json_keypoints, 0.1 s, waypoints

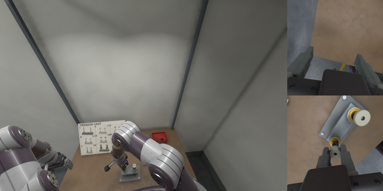R 339 65 145, -1 0 -100, -80 -60 0, 25. L 380 429 237, 0 0 -100, 0 -100 0, 94. Base. Camera 28 -17 959, 81 -19 -56, -23 -97 0
{"right": {"points": [340.1, 64.7, 265.2, 357.4, 78.1, 145.1, 321.6, 51.2, 145.3]}, "left": {"points": [380.1, 429.3, 357.4, 379.8, 372.0, 237.5, 379.8, 486.0, 237.3]}, "base": [0.0, 0.0, 0.000]}

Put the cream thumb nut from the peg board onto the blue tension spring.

{"right": {"points": [340.6, 64.2, 264.9, 359.4, 63.2, 144.8, 320.6, 64.9, 145.0]}, "left": {"points": [380.3, 429.4, 357.2, 380.2, 372.2, 237.3, 380.2, 486.2, 237.2]}, "base": [-0.1, 0.0, 0.000]}
